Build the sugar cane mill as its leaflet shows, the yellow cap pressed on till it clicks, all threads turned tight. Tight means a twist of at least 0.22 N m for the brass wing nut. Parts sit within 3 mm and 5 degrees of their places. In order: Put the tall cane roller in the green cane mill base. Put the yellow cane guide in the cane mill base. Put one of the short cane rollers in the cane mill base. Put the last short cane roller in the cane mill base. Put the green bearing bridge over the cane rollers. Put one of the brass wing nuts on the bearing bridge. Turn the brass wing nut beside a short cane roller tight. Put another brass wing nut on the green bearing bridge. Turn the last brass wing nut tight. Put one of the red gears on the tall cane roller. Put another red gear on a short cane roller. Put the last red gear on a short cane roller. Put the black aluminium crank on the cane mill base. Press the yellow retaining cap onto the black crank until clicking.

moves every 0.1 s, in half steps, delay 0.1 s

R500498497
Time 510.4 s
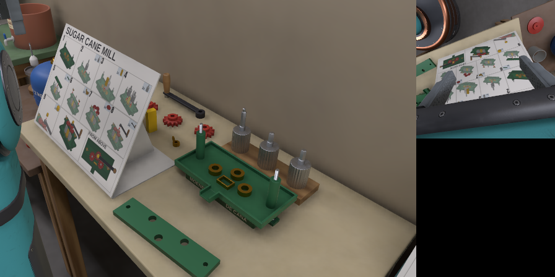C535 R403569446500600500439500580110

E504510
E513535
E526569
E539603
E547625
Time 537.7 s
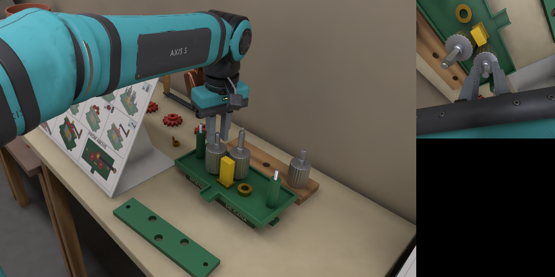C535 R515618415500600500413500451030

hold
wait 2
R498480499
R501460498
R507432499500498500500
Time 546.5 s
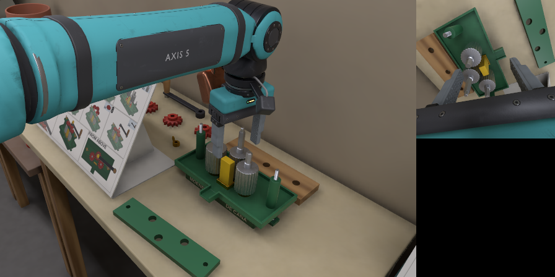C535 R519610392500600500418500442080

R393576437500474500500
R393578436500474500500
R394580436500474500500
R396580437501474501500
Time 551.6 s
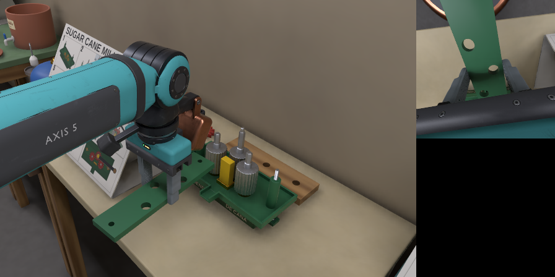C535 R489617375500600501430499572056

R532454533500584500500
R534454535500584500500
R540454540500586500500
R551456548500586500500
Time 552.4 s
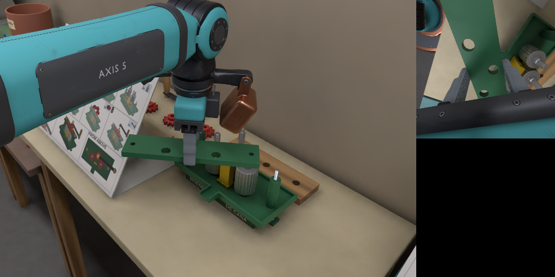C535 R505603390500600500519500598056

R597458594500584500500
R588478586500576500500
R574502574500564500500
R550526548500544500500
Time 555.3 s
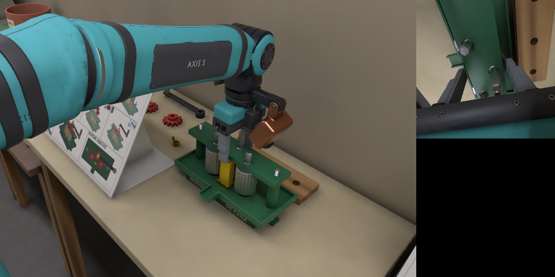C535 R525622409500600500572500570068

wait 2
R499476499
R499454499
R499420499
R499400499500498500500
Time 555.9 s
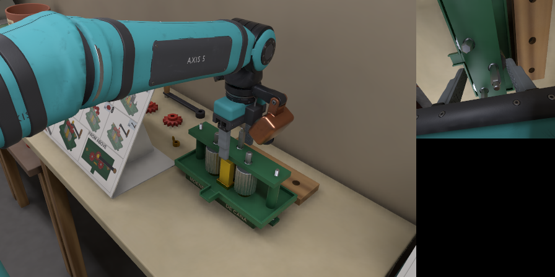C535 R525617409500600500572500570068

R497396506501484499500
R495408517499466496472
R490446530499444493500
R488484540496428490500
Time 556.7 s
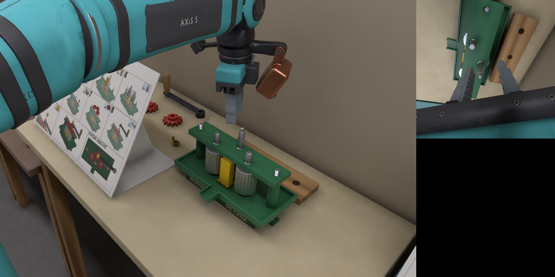C535 R522605419508600500519498598040

R483524550504412489500
R483524551505412490500
R481526551507412488500
R479526549508412489500
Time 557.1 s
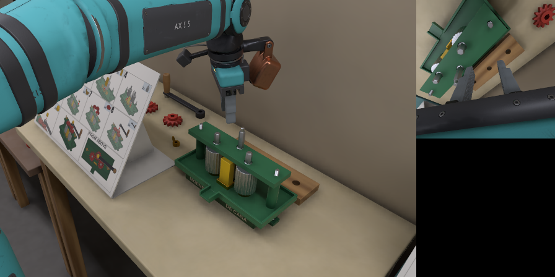C535 R520609428512599507470497595040

R477526547509412490500
R473526545510412492500
R470526545511412493500
R468526543512412494500
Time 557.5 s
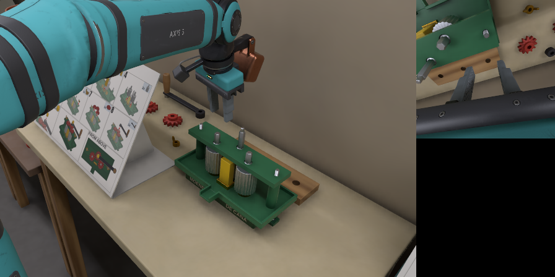C535 R516614435511598517428496570040

R466526542511412497500
R463524541512412499500
R459524538513412499500
R457524536513412501500
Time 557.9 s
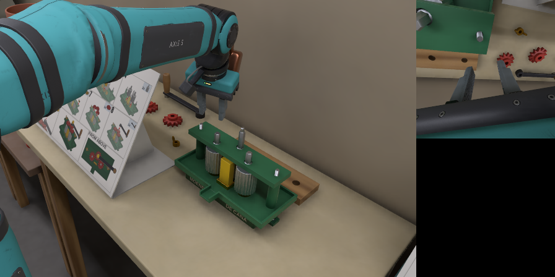C535 R510618442502597526404494527040

R455526532513412502500
R452526530512412502500
R451526528512412504500
R449524528512412505500
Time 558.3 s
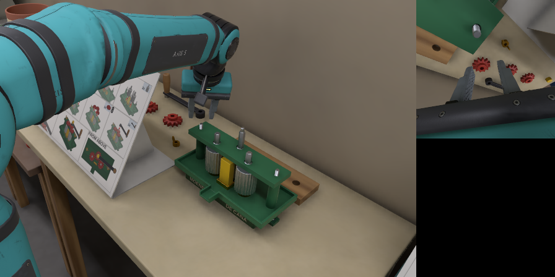C535 R503623448487595529402494479040

R447524525510412508500
R447524524509412510500
R446526523508410511500
R448528521508412510500
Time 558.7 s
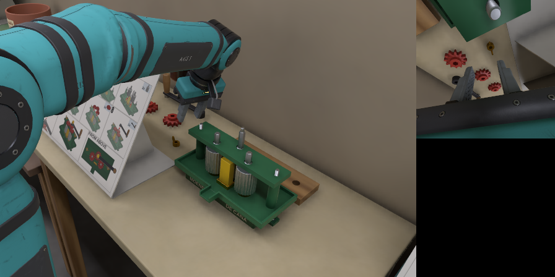C535 R495627452470593524424492435040

R453542518505418510500
R460554515504428510500
R471562508502450506500
R484560505500472504500
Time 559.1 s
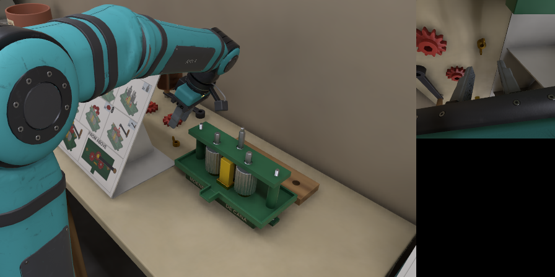C535 R488635455459590511457491410040

R493540499
R499522498
hold
hold
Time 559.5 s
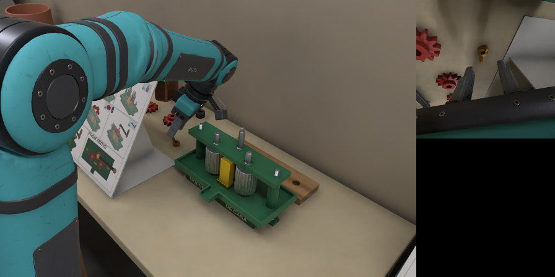C535 R487641455457590509462491408040

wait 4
R500496496
hold
hold
R500512496
R498528494500498500500
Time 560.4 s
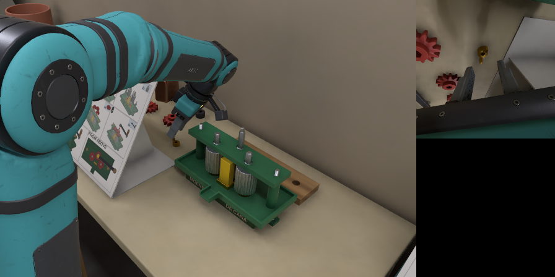C535 R487641455457590509462491408040

R498542494
R498542496
R499530498
hold
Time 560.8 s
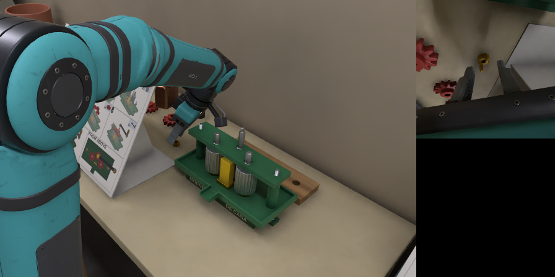C535 R487647455457590508462491408040

hold
hold
R501498497500500500460
hold
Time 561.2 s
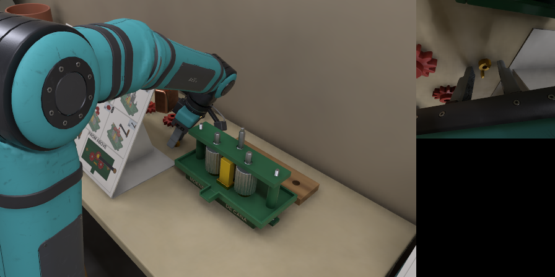C535 R487648455457590508462491408040

hold
R499496498
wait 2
R499478498
R499456498
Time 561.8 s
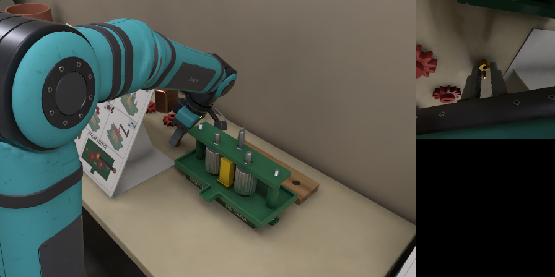C535 R487648455457590508462491408017

R498424496
R498400496
R500384496
R501380497
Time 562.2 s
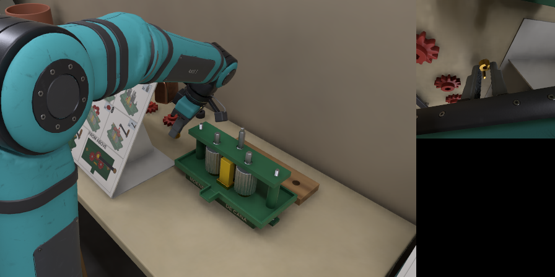C535 R487637455457590508462491408017

R501380497
R501378497
R504376490
R512378482501504502500
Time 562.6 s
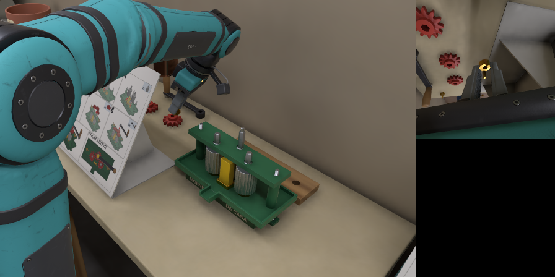C535 R487618455458590508462491408017

R528390463501510502500
R545406442500516500500
R564434420500522500500
R577462405500526500500
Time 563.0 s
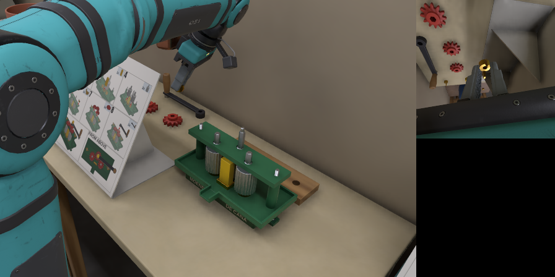C535 R492601449458590511457491410017

R587486397500528500500
R592500393499528498500
R593504391499530498500
R594508391499530498500
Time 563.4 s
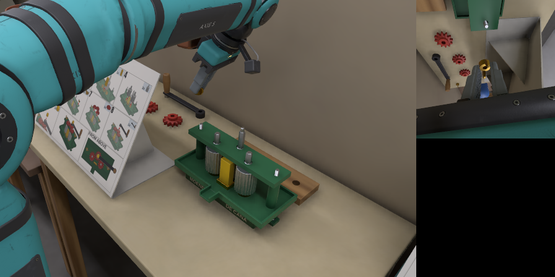C535 R506598433459590518444491418017

R593508390499530498500
R594510389499530498500
R593508390499530498500
R594508389499530499500
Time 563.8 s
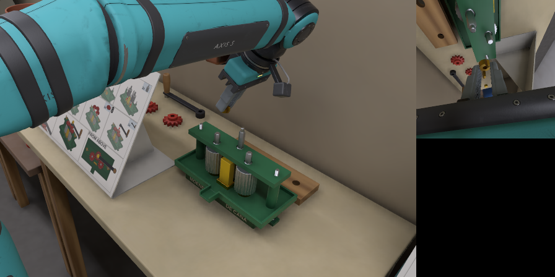C535 R521600416463590524431491428017

R595508391499530499500
R593512393499530499500
R583528402498526499500
R569546417497522498500
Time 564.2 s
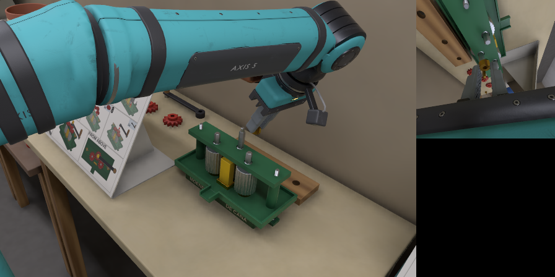C535 R536601399467589530420491440017

R547556445497516498500
R526556469
R509542487
hold
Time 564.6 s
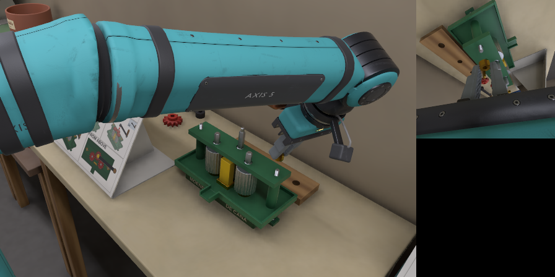C535 R543609390470590532415490448017

hold
hold
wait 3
R499498502
hold
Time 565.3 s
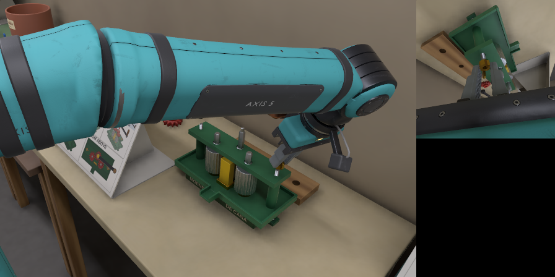C535 R544612390470590532415491448017

hold
R497498501
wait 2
R497506498
R497514498
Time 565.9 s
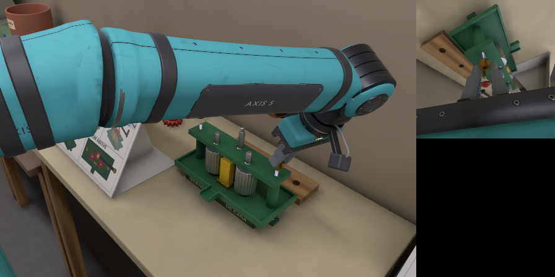C535 R543612390470590532415491448017

R497522498
R497524498
hold
R497508498500504500500
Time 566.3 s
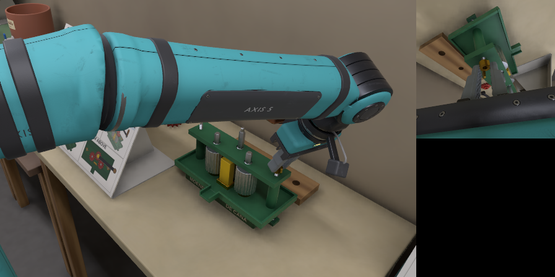C535 R543616390470590532415491448017

R498500499500528500500
R500500500500556500500
R500500500500586500500
R502500501500604500500
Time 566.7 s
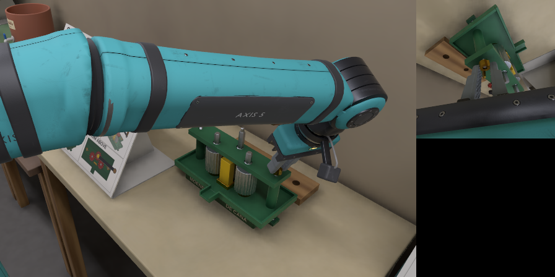C535 R543616390479590538405491469017

R502500501501608503500
R502500500502598502500
R500500500500568502500
hold
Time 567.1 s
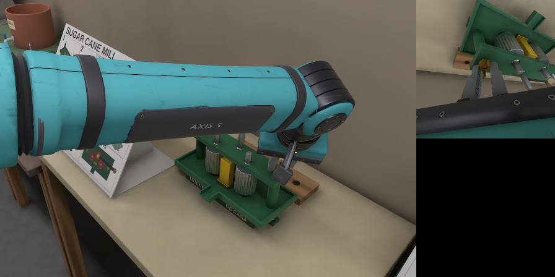C535 R544616390502590543403492522017

R498500500500514502500
hold
hold
hold
R498500501501500502523
